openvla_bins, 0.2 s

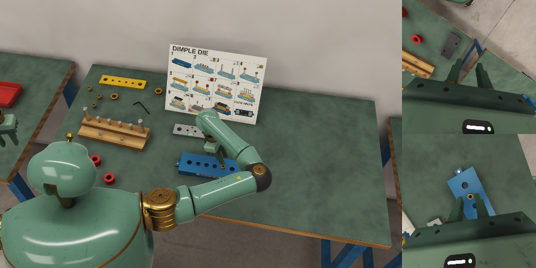R 88 94 1509, 31 69 65, -43 71 -55, 27. L -677 29 1366, 0 61 79, -99 12 -10, 34. Base. Camera 1352, 0 -61 -79

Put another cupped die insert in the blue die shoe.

128 125 124 128 128 128 62 128 125 124 128 128 128 79 128 128 128
